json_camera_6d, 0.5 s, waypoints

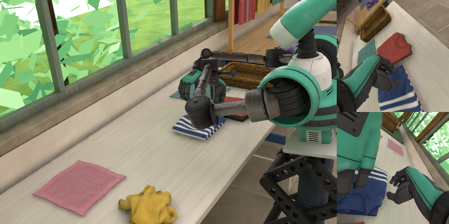R 109 -65 1804, -2 95 31, -73 20 -65, 25, tips 15 27 124, 21 66 125, 4 66 125, -13 67 122, -28 69 109. L 230 -40 1731, -3 95 32, -47 27 -84, 25, tips 15 -27 124, 21 -67 125, 4 -67 125, -13 -67 122, -28 -69 109. Base. Camera 880, -7 -89 -45
{"right": {"position": [0.109, -0.065, 1.804], "rotation": [0.683, 0.244, -0.688, -0.730, 0.200, -0.654], "gripper": 0.025, "thumb": [0.015, 0.027, 0.124], "index": [0.021, 0.066, 0.125], "middle": [0.004, 0.066, 0.125], "ring": [-0.013, 0.067, 0.122], "little": [-0.028, 0.069, 0.109]}, "left": {"position": [0.230, -0.040, 1.731], "rotation": [0.881, 0.174, -0.440, -0.472, 0.269, -0.840], "gripper": 0.025, "thumb": [0.015, -0.027, 0.124], "index": [0.021, -0.067, 0.125], "middle": [0.004, -0.067, 0.125], "ring": [-0.013, -0.067, 0.122], "little": [-0.028, -0.069, 0.109]}, "base": [0.000, 0.000, 0.000]}

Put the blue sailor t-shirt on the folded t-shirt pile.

{"right": {"position": [0.101, -0.051, 1.784], "rotation": [0.711, 0.249, -0.658, -0.703, 0.265, -0.660], "gripper": 0.028, "thumb": [0.015, 0.025, 0.124], "index": [0.021, 0.068, 0.125], "middle": [0.004, 0.069, 0.125], "ring": [-0.013, 0.070, 0.122], "little": [-0.028, 0.071, 0.109]}, "left": {"position": [0.215, -0.042, 1.689], "rotation": [0.881, 0.175, -0.439, -0.472, 0.268, -0.840], "gripper": 0.032, "thumb": [0.015, -0.024, 0.124], "index": [0.021, -0.070, 0.125], "middle": [0.004, -0.070, 0.125], "ring": [-0.013, -0.070, 0.122], "little": [-0.028, -0.072, 0.109]}, "base": [0.000, 0.000, 0.001]}
